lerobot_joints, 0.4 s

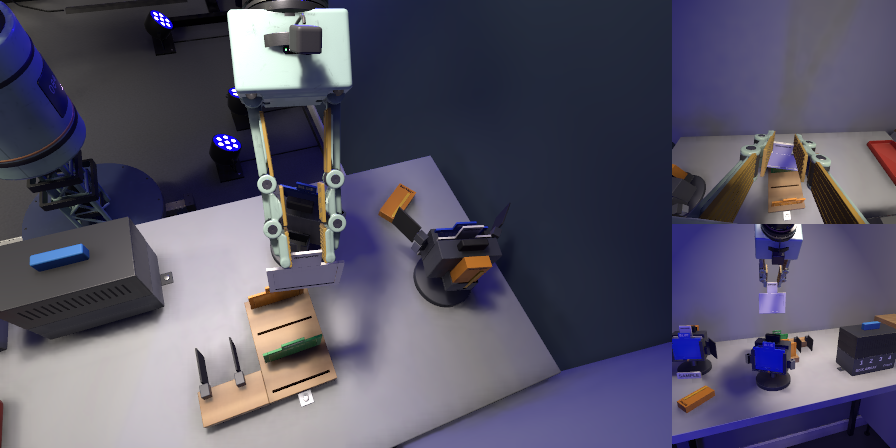R joints 43 36 98 104 -42 -63, 563 -791 319, -14 -76 -63, -98 19 -1, 37. Torso joints 153. Camera 491 -982 714, 25 44 -86, 94 -34 10
{"j1.pos": 42.6, "j2.pos": 36.1, "j3.pos": 98.1, "j4.pos": 104.1, "j5.pos": -42.4, "j6.pos": -62.9, "grip.pos": 21, "t1.pos": 153.1}

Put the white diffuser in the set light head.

{"j1.pos": 34.3, "j2.pos": 37.3, "j3.pos": 95.6, "j4.pos": 115.2, "j5.pos": -56.7, "j6.pos": -59.0, "grip.pos": 15, "t1.pos": 153.1}
